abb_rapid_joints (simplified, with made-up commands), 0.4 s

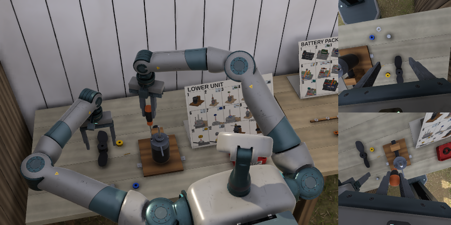R joints 130 -10 -115 68 -42 81 97, 568 161 1166, 0 0 -100, -53 -85 0, 29. L joints 103 57 -94 102 -82 95 -141, 590 374 1028, 0 0 -100, 10 100 0, 98. Torso joints 684. Camera -557 356 2287, 69 -17 -70, -27 -96 -3
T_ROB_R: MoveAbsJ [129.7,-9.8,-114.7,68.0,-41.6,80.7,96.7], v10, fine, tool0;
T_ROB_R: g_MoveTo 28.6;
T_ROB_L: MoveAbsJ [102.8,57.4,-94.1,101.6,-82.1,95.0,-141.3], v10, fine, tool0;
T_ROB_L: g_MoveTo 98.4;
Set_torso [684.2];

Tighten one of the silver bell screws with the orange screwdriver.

T_ROB_R: MoveAbsJ [130.3,-10.1,-115.0,67.5,-40.8,81.2,101.7], v20, fine, tool0;
T_ROB_R: g_MoveTo 0.2;
T_ROB_L: MoveAbsJ [102.8,57.4,-94.1,101.6,-82.1,95.0,-141.2], v10, fine, tool0;
